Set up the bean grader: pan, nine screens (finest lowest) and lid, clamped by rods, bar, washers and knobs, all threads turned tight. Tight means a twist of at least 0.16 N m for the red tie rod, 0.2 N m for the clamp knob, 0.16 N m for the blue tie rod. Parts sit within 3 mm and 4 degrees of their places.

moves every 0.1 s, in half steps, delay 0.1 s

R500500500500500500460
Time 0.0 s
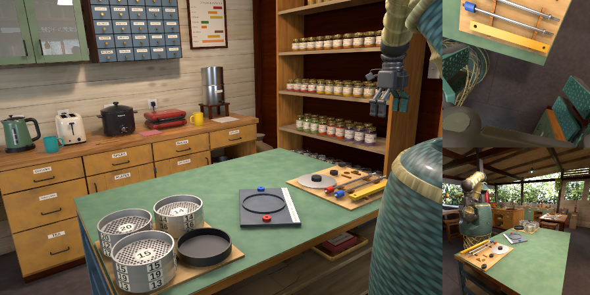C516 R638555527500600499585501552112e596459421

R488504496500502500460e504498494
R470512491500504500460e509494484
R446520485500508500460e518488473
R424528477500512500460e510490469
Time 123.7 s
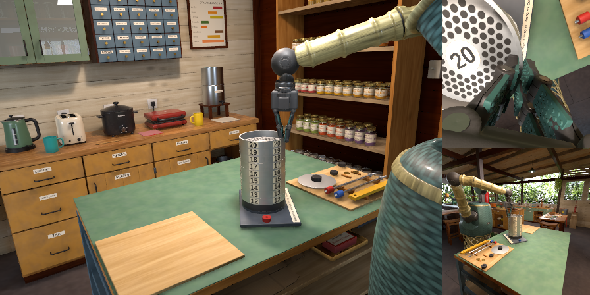C516 R545564508499600500597501476011e660480481

hold
R500488500
R500466500
R505450507500500500538
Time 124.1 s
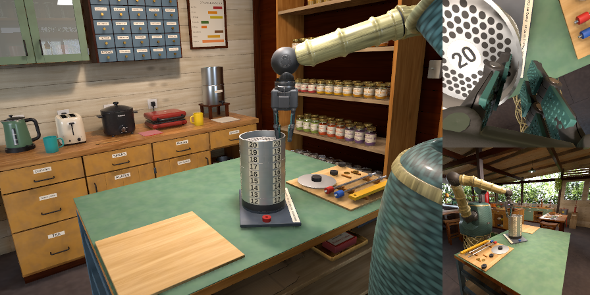C516 R546562508499600500597501477024e660480481

R515448520e517498494
R530468545e527510505
R547496568e536522517
R557518580e538530525
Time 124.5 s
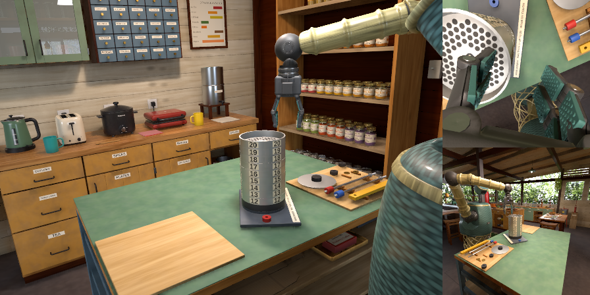C516 R550553515498600500597502477062e664479480

R562530580e538534525
R561540578501500497500e536536526
R558550575e533536527
R554562570e531536527
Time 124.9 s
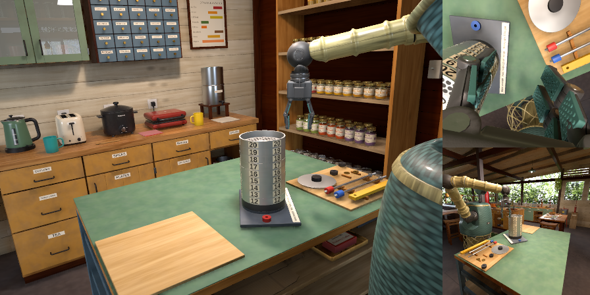C516 R564560533499600500597501477062e673487486

R552572565e528538526
R549578555e526540525
R544584548e524540526
R543588544e522540526
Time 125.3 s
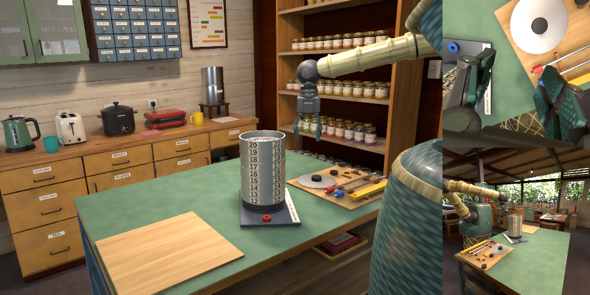C516 R575577546499600500597501477062e680496492

R542590543e517540526
R540590541e515540525
R536588538e512540523
R527578529e507534521
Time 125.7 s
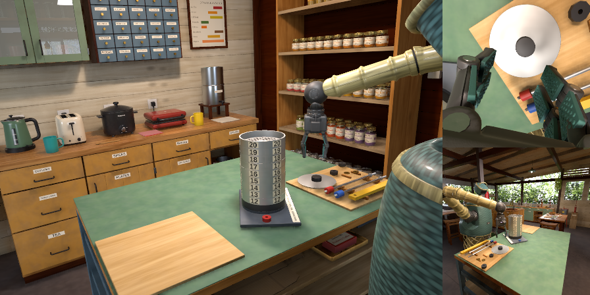C516 R584597556499600500597500477062e684505497

R513562514e501524516
R506538504e498514511
R502514499e499506504
R499500498
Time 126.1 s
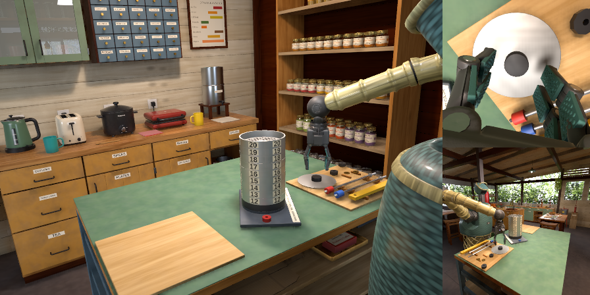C516 R587609559500600500597500477062e685510501

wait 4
R499498498
hold
hold
R497512499
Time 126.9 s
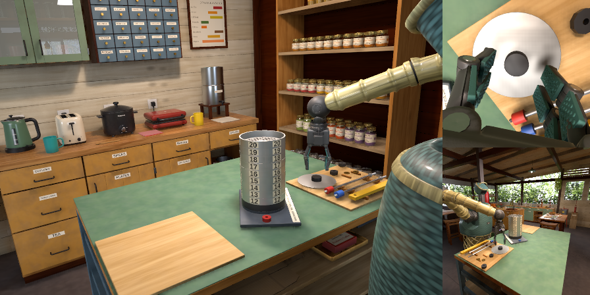C516 R587608559499600500597501477062e685510501

R497524499
R500536500
R500540500e494516513
R499534498e496516512
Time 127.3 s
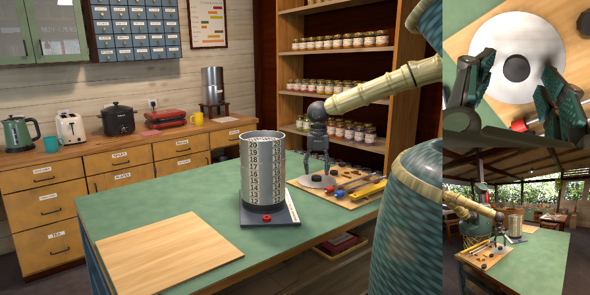C516 R587615559500600500597500477062e684512502

R499526498e496510508
R499514498e497504503
Re498502501
hold
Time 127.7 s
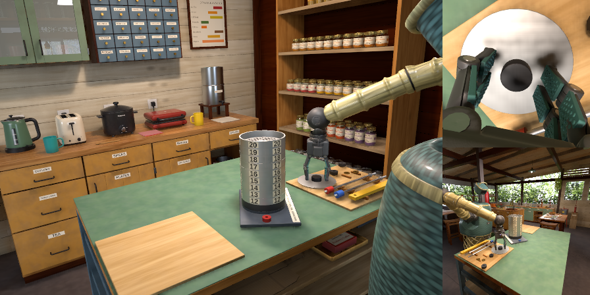C516 R587619559499600500597500477062e683514504

R499498498500500500463
hold
hold
hold
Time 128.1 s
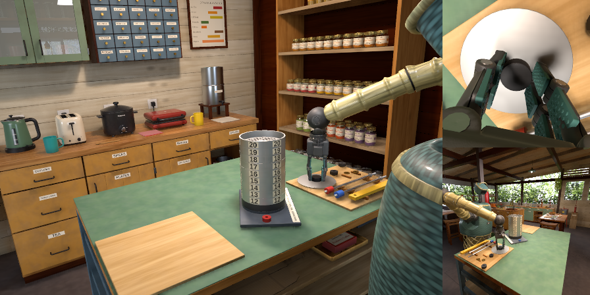C516 R587619559500600500597500477038e683514504

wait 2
R500478500
R497452499
R489422493e505476484
R480404486e500470481
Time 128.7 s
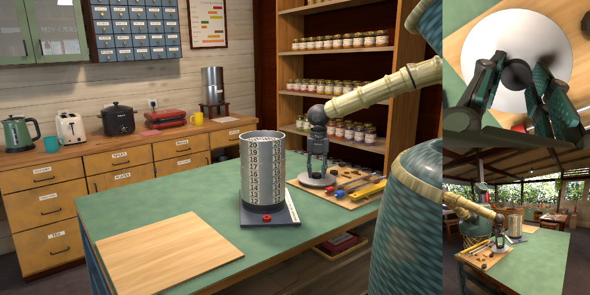C516 R587615559499600500597501477037e683512502

R468400479e488462479
R457404473e476458479
R453406468499500498500e472458480
R453406468e472460480
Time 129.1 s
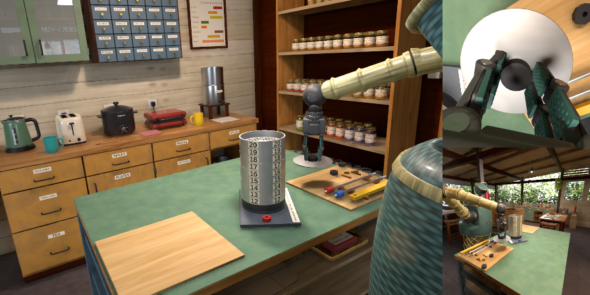C516 R581594555499600500597501476037e682504498

R453408470e469462479
R452406470e469462477
R453406468e469462477
R450408466e467462478
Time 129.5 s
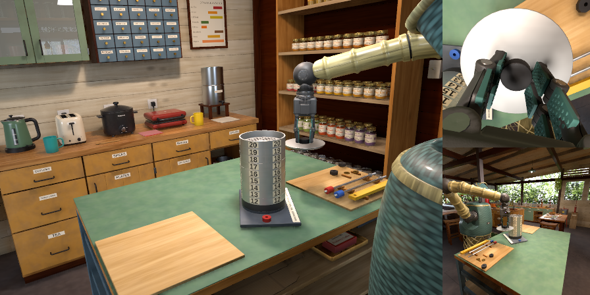C516 R571574548500600500597500476037e675495493

R447412463e461462478
R442418461e456464477
R434430455e450466477
R427438449e444468479
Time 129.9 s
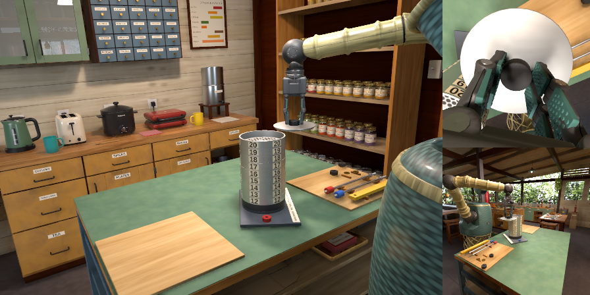C516 R559555540500600500597500476037e667487488

R422456445e440472480
R418472440e437476482
R415490436e433480485
R415502438e434484487
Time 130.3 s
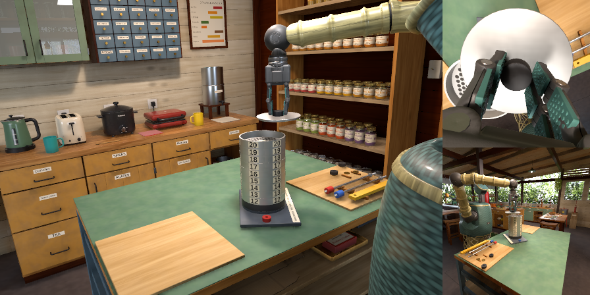C516 R542545528500600500597500476037e653481484

R420518441e437490490
R432530450e445496494
R457540466e464502500
R480538484e483506506
